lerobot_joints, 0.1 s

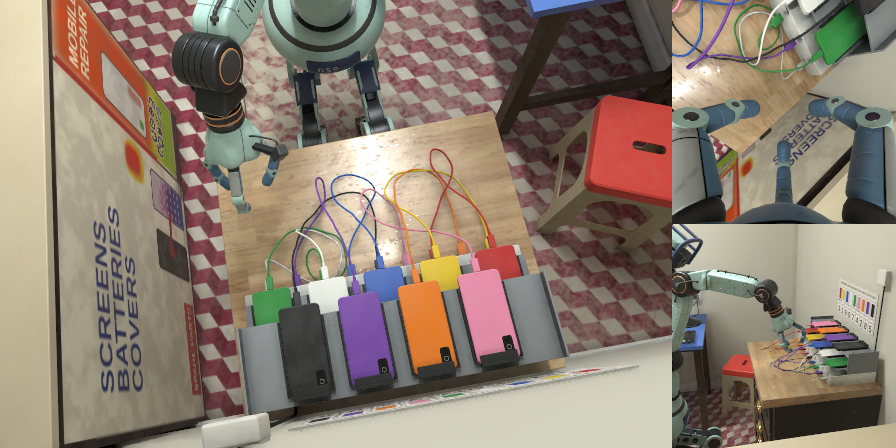R joints 29 2 83 18 60 32, 521 -202 182, 43 -5 -90, 37 -90 23, 60, tips 0 -38 139, 33 19 139, -33 19 139. Torso joints 60. Base. Camera 867 -41 1054, -28 -2 -96, 17 98 -7
{"j1.pos": 29.2, "j2.pos": 1.8, "j3.pos": 83.3, "j4.pos": 18.1, "j5.pos": 59.6, "j6.pos": 31.8, "grip.pos": 42, "thumb_x.pos": 0.0, "thumb_y.pos": -37.8, "thumb_z.pos": 139.5, "index_x.pos": 33.2, "index_y.pos": 19.2, "index_z.pos": 139.4, "middle_x.pos": -32.8, "middle_y.pos": 18.7, "middle_z.pos": 139.4, "t1.pos": 60.3, "forward.pos": 0.0, "left.pos": 0.0, "turn_left.pos": 0.0}

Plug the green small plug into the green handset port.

{"j1.pos": 32.1, "j2.pos": -0.8, "j3.pos": 81.8, "j4.pos": 17.9, "j5.pos": 69.1, "j6.pos": 27.9, "grip.pos": 42, "thumb_x.pos": 0.0, "thumb_y.pos": -37.9, "thumb_z.pos": 139.5, "index_x.pos": 33.4, "index_y.pos": 19.4, "index_z.pos": 139.4, "middle_x.pos": -33.2, "middle_y.pos": 18.9, "middle_z.pos": 139.4, "t1.pos": 60.3, "forward.pos": -0.2, "left.pos": 0.0, "turn_left.pos": 0.0}
